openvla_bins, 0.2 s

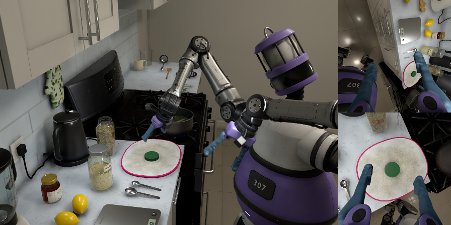R -66 96 1447, -35 64 68, 72 -28 63, 100. L 165 147 1012, -49 77 39, -87 -47 -16, 90. Camera 828, 0 -91 -41

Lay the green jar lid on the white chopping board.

128 121 124 128 128 128 254 128 128 128 128 128 128 230
